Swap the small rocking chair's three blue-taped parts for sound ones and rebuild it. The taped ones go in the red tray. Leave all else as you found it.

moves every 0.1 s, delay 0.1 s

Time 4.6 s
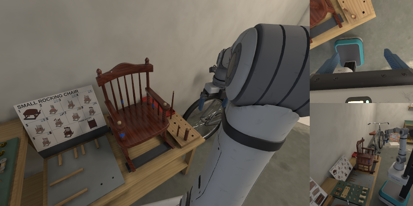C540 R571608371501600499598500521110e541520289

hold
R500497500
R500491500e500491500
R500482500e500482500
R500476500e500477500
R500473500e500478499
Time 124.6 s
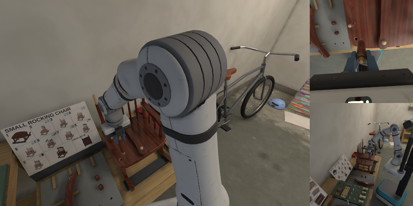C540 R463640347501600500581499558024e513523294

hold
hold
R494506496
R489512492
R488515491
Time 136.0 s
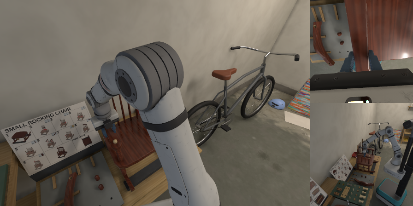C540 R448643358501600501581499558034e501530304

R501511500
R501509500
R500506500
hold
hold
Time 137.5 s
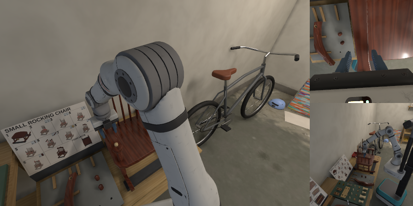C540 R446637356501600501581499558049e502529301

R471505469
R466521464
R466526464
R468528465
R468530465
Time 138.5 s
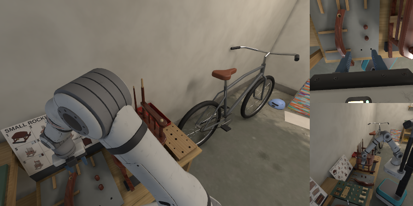C540 R414662321501600501581499559049e476540294

R471533466
R470534466
R471534467
R474536471
R479539475
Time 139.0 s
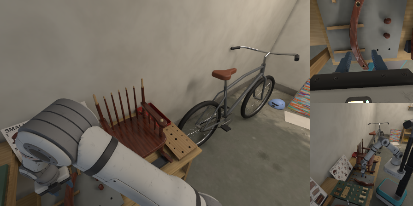C540 R399680304501600501581499559049e460554289

R487536484
R495529493
R499517499
hold
hold
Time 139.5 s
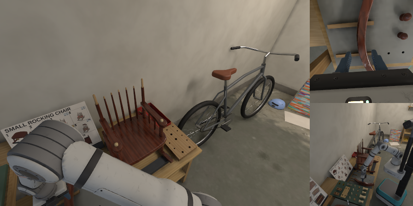C540 R396693299501600500581499559049e453563287

hold
R500509500
R500519500
R501526500
R501528500
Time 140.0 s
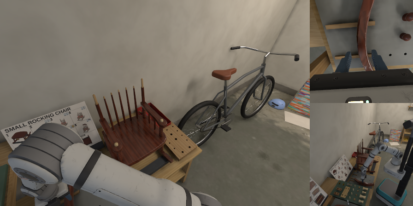C540 R396699299500600500581499559049e450567288

R501530500
R500530500
R500528500
R500526500
R500522500
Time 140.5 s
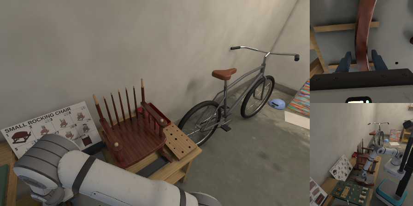C540 R396714299501600500581499559049e445578289

R500516500
R500508500
hold
hold
R500499500500500500460
R500500500500500500460
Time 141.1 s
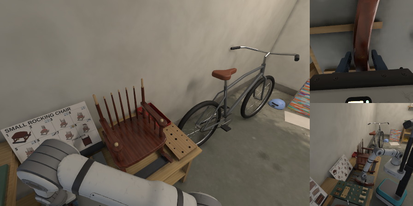C540 R396719299500600500581500559049e443581290

R500500500500500500460
R500500500500500500460
R500499500500500500463
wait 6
R500498500
hold
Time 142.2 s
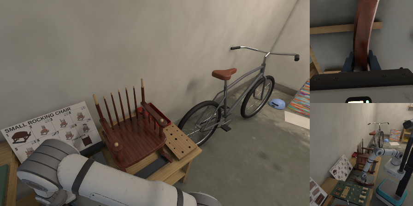C540 R396719299500600500581500559031e443581290

hold
hold
R500489500
R500478501
R500467505500503500500
R500462511500506500500
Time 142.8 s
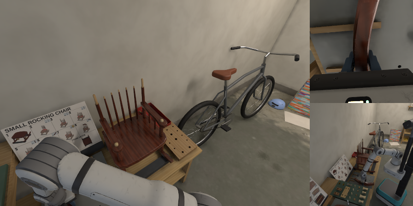C540 R396713300500600500581500559031e446575290

R500458521500510499500
R502456530500513499500
R502456536500515500500
R503457537500516500500
R503458537500515500500
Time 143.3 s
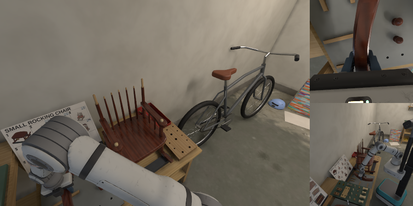C540 R396691313500600500592500540031e456562296

R503458538500514499500
R503458539500513499500
R503458539500513500500
R504458538500512500500
R505458538501512500500
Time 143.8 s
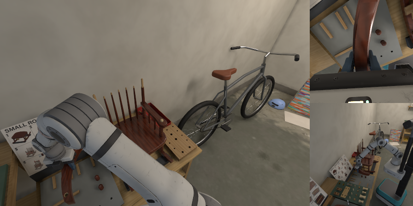C540 R398670333501600499599500516031e465554304

R505458538501512500500
R505459538500512500500
R505458538500511499500
R506458538501512499500
R508459538501513500500
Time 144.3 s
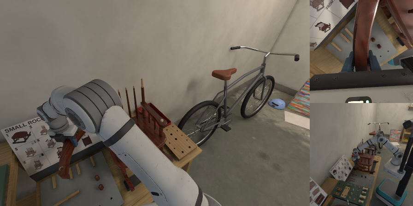C540 R400648353501600500600499494031e472551310

R510459537500513500500
R511459537500512500500
R512458536500512500500
R515459536500513500500
R517459536500513500500
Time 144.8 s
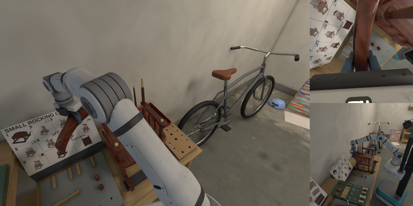C540 R406627372501600500596499471031e478550317

R519461535501512500500
R522461534501512500500
R526462533500512500500
R529463533500513500500
R533466531500513500500
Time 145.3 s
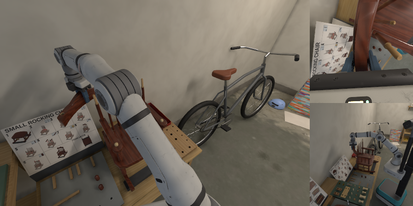C540 R417607390500600500587500450031e483552325

R537467528501513500500
R541470525501514500500
R543472523500515500500
R546476520500515499500
R547482518500515499500
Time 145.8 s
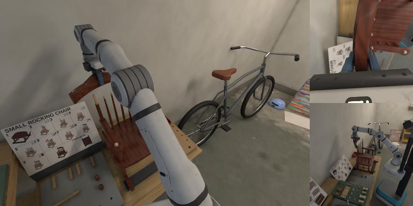C540 R438592404500600500571500430031e493550330

R540494512500513499500
R529505507500510499500
R515510503500505499500
R505508501
R501506500
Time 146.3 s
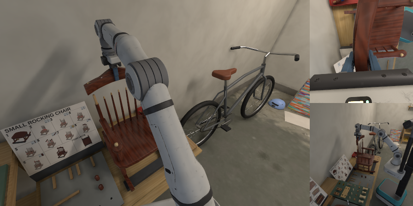C540 R453592409501600500558500418031e499546330

R500505500
hold
hold
hold
R500503499
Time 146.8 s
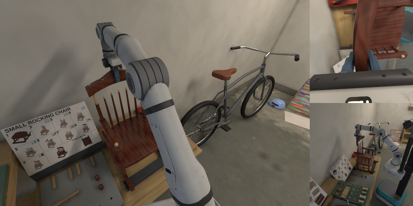C540 R453594409501600500558500418031e499546330

R500507499
R500508499
R500507499
R500504499
hold
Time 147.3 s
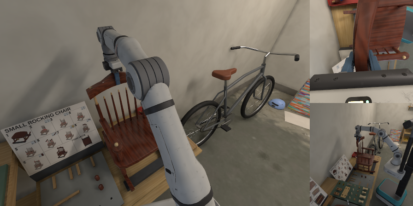C540 R453598409501600500558500419031e500546329

hold
R500506500
R500514500
R500519499
R501517499
R501513499
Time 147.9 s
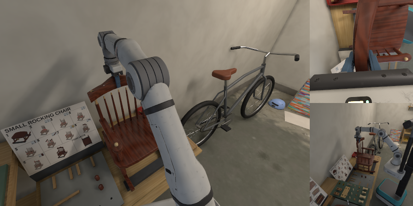C540 R453604409501600500558500419031e500545329

R500511500
R500510499
R500509499
hold
R501501500
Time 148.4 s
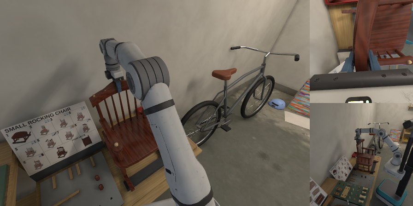C540 R453610409501600500558500419031e499546329

hold
hold
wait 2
R500500499500500500515
hold
hold
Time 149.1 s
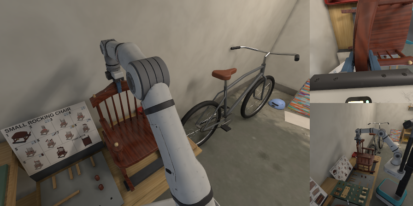C540 R453610409501600500558500419032e500546329

hold
hold
R500499500
R500493500
R500483500
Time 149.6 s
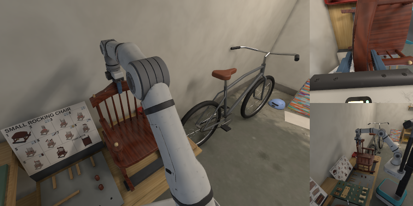C540 R453610409501600500558500419046e500546329

R500473500
R500465500
R495463499500498500497
R486465498500495500500
R472477495500490500500
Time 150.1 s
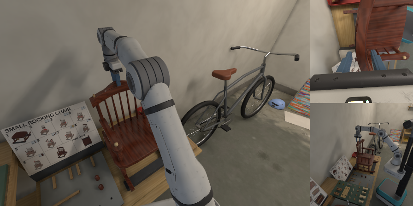C540 R451594409501600501560500420044e498547330

R458495492500485500500
R450511489500482500500
R449522488500482500500
R453528489500483500500
R457533489500485500500
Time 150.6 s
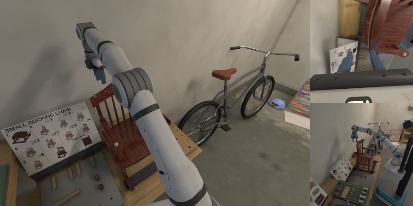C540 R429596404501600501579500439043e484559333

R461538489500486500500
R465541489500487500500
R469544488500487500500
R472546487500487500500
R477547485499487500500
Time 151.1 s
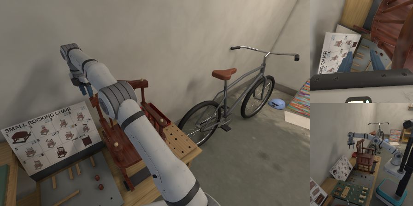C540 R411617398502600501592499461043e474568332

R481548482499486500500
R487549479500486501500
R491548475500485501500
R497546472500485501500
R501545470500486500500
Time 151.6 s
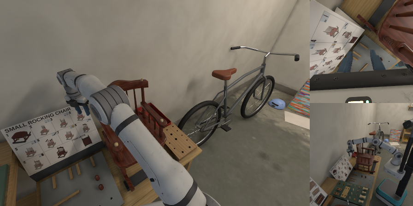C540 R403643388501600500599499486043e470566327

R505544468500486500500
R508543467500486500500
R510543466500487501500
R512542466500487500500
R512541465500487500500
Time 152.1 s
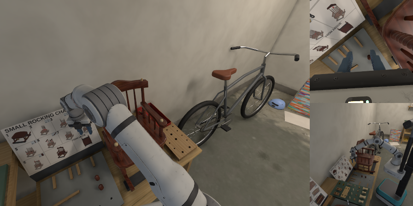C540 R406666371501600500599499511043e469561321

R512540465500487500500
R512540464499486500500
R512539463499485500500
R511539463500484500500
R511539463501483500500
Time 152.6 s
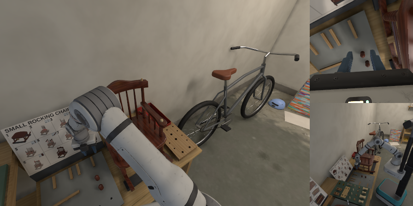C540 R412687352501600499593499536043e465562316

R510540465500484500500
R509541468500485500500
R507538477500489500500
R504532487500494500500
R502521496
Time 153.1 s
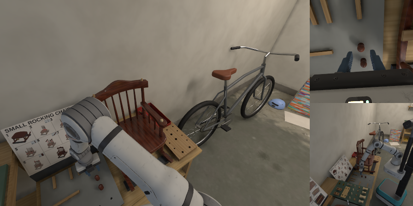C540 R417708337501600500582499558043e458571314

hold
R500501500
hold
hold
R500507500
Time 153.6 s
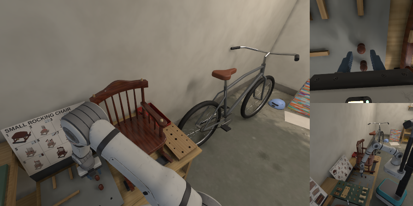C540 R417711337501600500581499558043e457572314

R500515500
R500520500
R500519500
R500516500
R500513500
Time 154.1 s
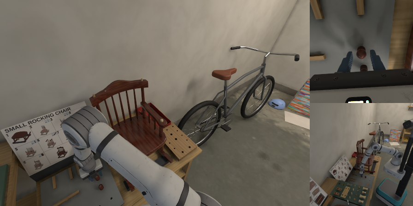C540 R417719337501600500581499558043e454579316

R500507500
hold
hold
R500499500500500500460
R500499500500500500460
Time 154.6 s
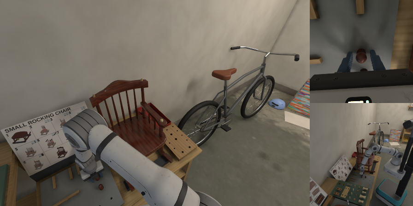C540 R417722337501600500581499558041e454581316

R500500500500500500460
R500500500
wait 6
R500501500
hold
hold
R500491500
R500480501
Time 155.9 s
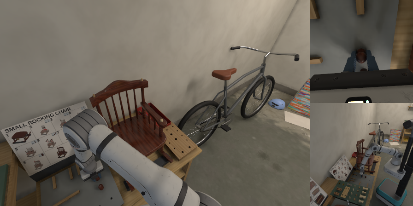C540 R417722337501600500581499558024e454580316

R498468504
R495461508
R492455514
R490452518
R489451521
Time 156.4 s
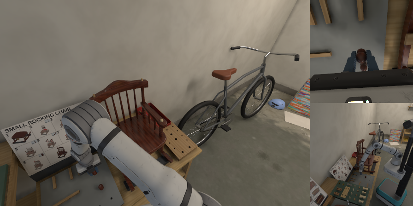C540 R415703341501600500581499558024e461567314

R489451522
R489452522
R489452522
R489452522
R489451523
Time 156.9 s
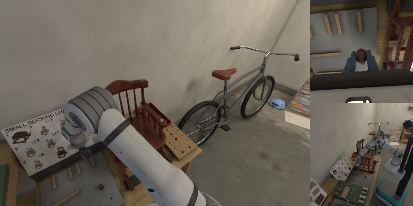C540 R409678352501600500581499558024e468557314

R490452523
R490452523
R490452522
R490452522500500499500
R493451522
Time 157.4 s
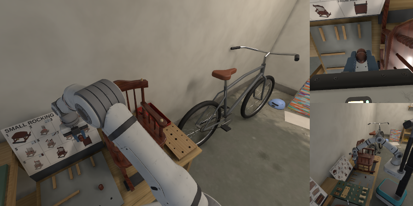C540 R404652364501600500581499558024e472555315

R496451522
R500450521
R504450518
R509450516
R515450514
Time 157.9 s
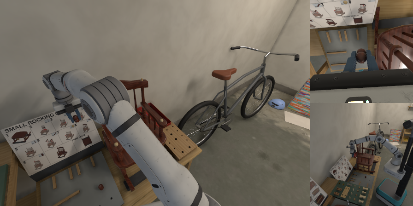C540 R403626374502600500581498558024e475553318

R520452512
R525453511
R528454510
R531456509500500500500
R534460507
